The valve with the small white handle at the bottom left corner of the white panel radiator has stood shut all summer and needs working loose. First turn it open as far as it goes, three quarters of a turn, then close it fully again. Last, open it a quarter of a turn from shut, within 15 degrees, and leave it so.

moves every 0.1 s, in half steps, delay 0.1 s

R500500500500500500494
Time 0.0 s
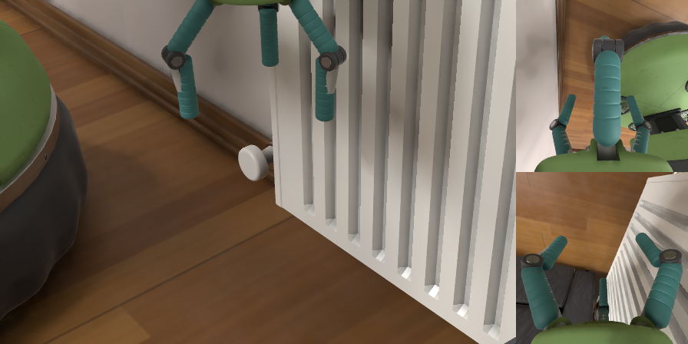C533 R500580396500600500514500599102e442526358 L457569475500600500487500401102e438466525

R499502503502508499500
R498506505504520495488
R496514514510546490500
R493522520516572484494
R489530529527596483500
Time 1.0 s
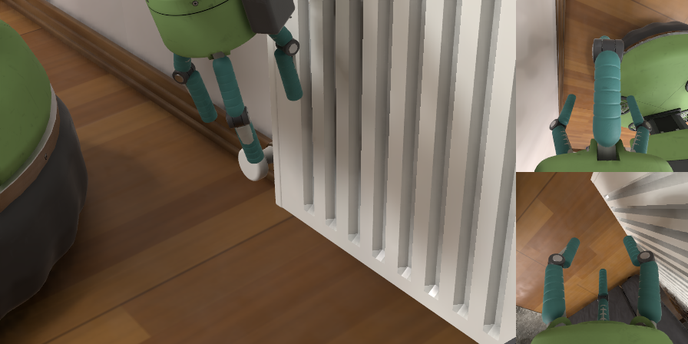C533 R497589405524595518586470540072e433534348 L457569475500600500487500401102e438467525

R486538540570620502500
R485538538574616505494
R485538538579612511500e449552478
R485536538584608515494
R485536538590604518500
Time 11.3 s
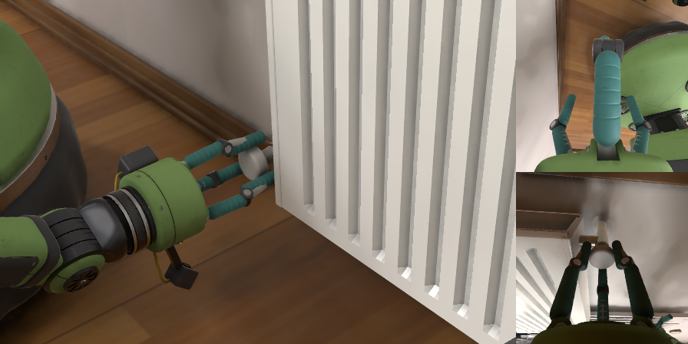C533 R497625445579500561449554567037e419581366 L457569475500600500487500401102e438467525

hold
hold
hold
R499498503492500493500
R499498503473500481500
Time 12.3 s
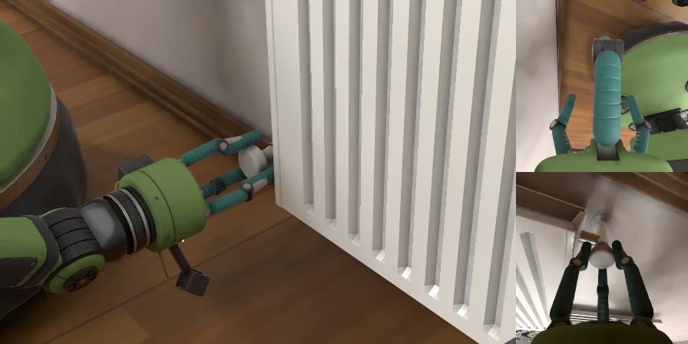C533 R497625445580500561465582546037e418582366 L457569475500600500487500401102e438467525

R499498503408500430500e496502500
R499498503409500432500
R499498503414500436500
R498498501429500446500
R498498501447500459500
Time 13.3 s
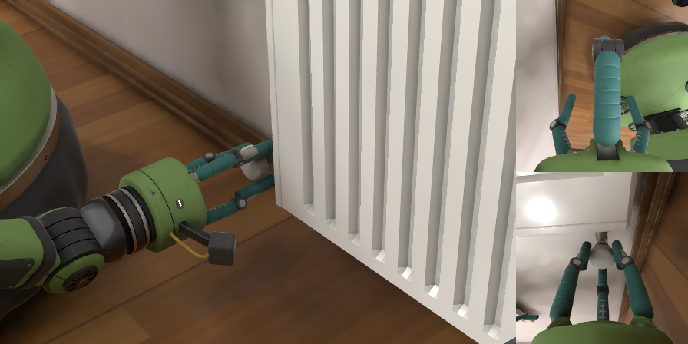C533 R497625445580500560529588462037e416584366 L457569475500600500487500401102e438467525

R498498501500498500511
hold
R500498500
hold
R494500494
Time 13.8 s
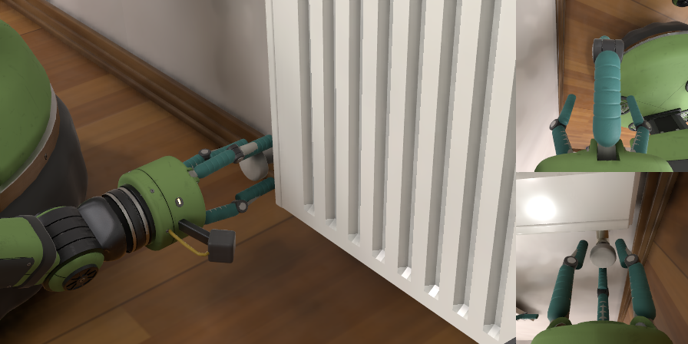C533 R496625445579500561530588462048e416583366 L457569475500600500487500401102e438467525

R482500485
R463502470
R443502456
R430502448500500500540
R422500443500500500540
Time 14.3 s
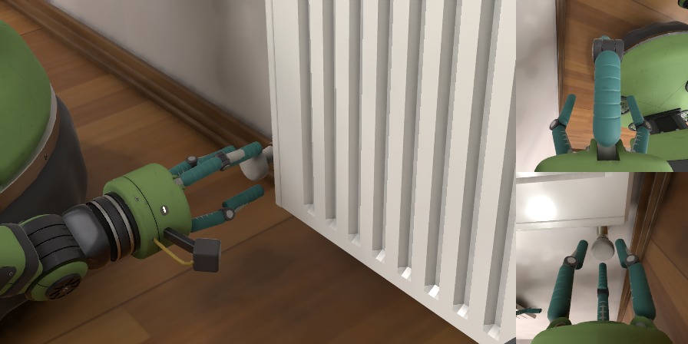C533 R492625441579500561529588462048e413582362 L457569475500600500487500401102e438467525

R429498446500500500540
R441498455502500499536
R460500470
R478500485
R492500493
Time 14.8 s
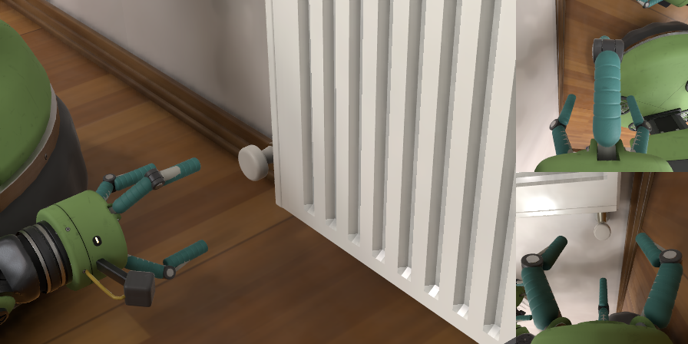C533 R478625431579500561529588462102e404579352 L457569475500600500487500401102e438467525

hold
hold
hold
hold
hold
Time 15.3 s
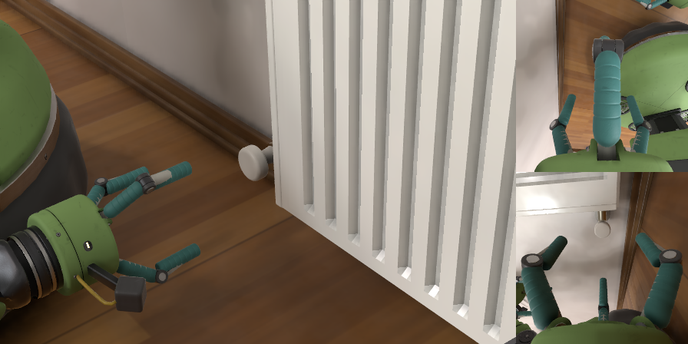C533 R477625430579500561529588462102e403578351 L457569475500600500487500401102e438467525

hold
hold
hold
hold
hold
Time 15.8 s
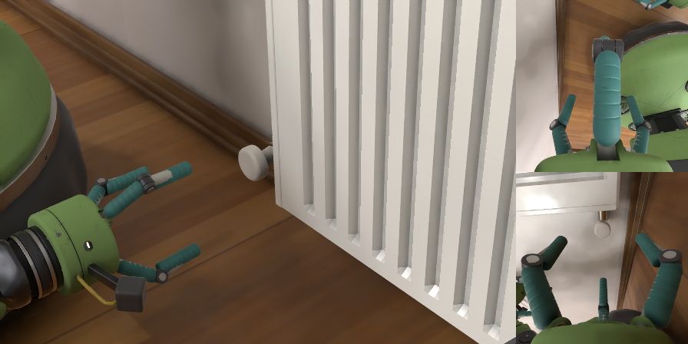C533 R477625430579500561529588462102e403578351 L457569475500600500487500401102e438467525

hold
hold
hold
hold
hold
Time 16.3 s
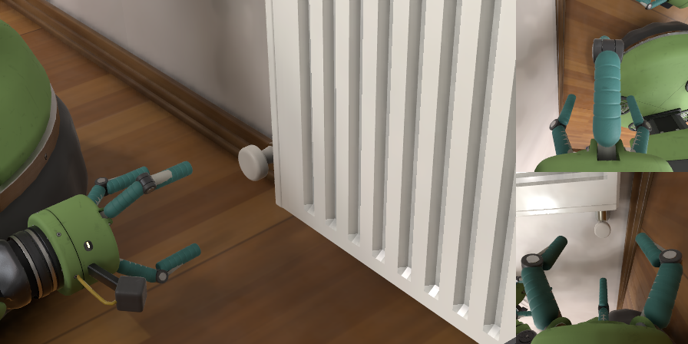C533 R477625430579500561529588462102e403578351 L457569475500600500487500401102e438467525

done
